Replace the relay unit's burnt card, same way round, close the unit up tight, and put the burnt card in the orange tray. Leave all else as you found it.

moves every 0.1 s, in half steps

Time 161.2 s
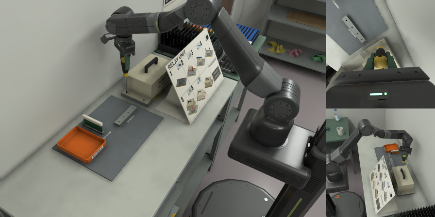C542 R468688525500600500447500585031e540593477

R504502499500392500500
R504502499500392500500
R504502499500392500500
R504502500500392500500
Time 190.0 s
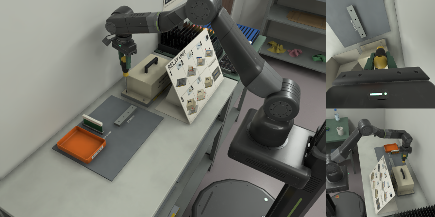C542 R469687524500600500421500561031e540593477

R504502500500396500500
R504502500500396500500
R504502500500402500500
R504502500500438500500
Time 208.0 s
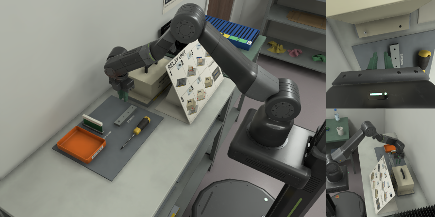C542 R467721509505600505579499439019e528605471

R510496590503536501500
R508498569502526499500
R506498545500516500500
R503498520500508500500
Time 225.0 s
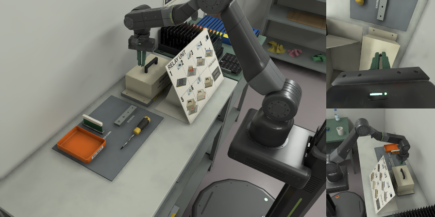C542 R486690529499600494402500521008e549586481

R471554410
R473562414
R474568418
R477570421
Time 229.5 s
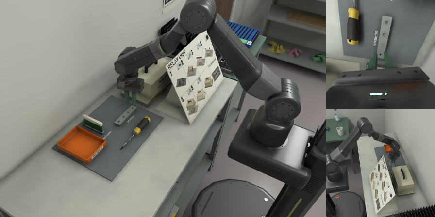C542 R477716498498600493404500527019e536594468

R545430564500518500500
R546434566500518500500
R547440570502518499500
R551456575502518499500
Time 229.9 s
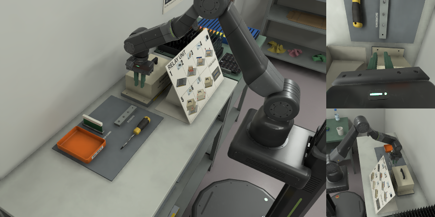C542 R487702512497600494408500540019e547585474

R555472580500520500500
R556486584500520500500
R557494586500518500500
R559500585500518500500
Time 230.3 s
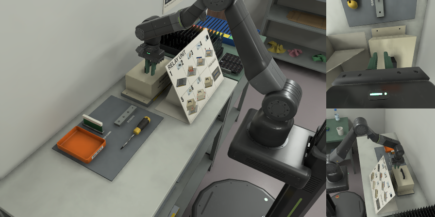C542 R498698530496600494415500552019e553583483

R559500585500518500500
R558498583502518499500
R556498584502518499500
R556498584500520500500
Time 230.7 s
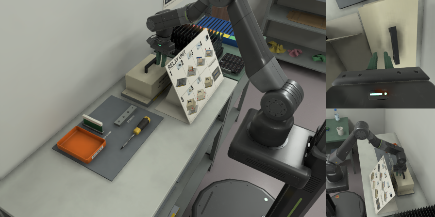C542 R511699549495600495423500563019e559584493

R559500585500520500500
R559502585500518500500
R555508580502516499500
R544534561502514499500
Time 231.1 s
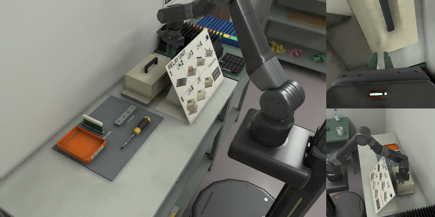C542 R523699567495600495432500573019e564588504

R530564540500510500500
R513580519
R504580505
R500562496502500499500
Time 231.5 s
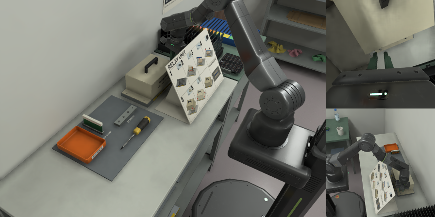C542 R527715573495600495435500576019e562597512

R500540496
R501518497
hold
hold
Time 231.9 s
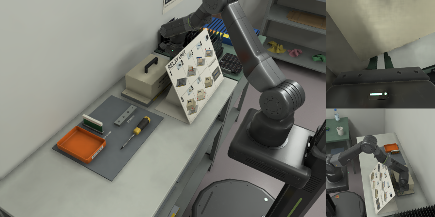C542 R527721573495600495436500576019e560600514

hold
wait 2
R498498494
hold
hold
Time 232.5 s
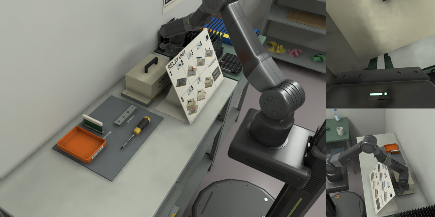C542 R526721573495600495436500576019e560600513

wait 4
R501510497
R501522497
R501524497
R499516498
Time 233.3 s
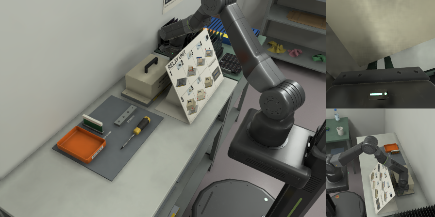C542 R526725572495600495436500576019e559602515

hold
R501502497
R501498497500500500481
R501498497
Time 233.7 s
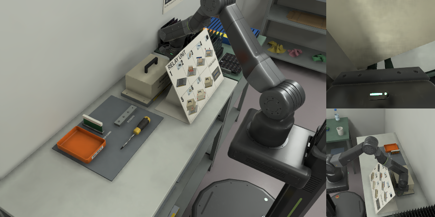C542 R526726572495600495436500576019e559603515

hold
hold
hold
hold
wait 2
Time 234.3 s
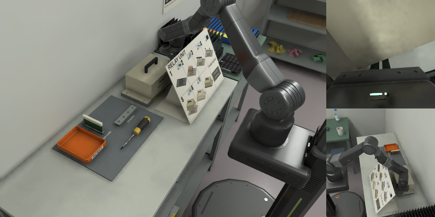C542 R526726572495600495436500576008e559603515

R501498497500486500500
R501498497500470500500
R501498497500452500500
R501498497500438500500
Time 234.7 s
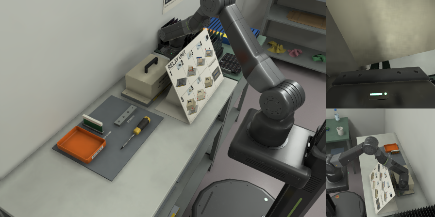C542 R526726572496600494421500561008e558604515

R501498497500438500500
R499496498501446502500
R499496498501460502500
R501496497500474500500
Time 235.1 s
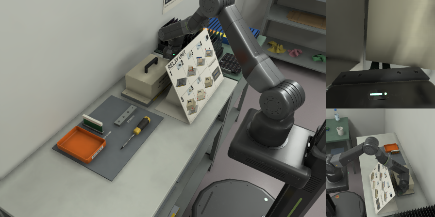C542 R526726572498600493403500526008e558604515

R501496497500488500500
R499494498
hold
hold
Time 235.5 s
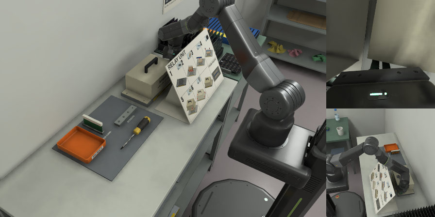C542 R526725572499600493402500520008e558604515

R502498499
hold
R501498497
hold
R501496497
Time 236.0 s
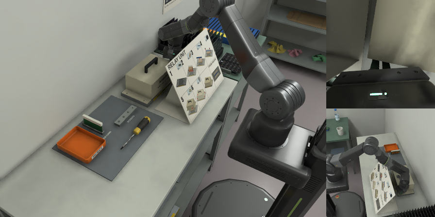C542 R526725572499600493402500521008e558604515

R501492497
R501490497
R501488497
R501478497
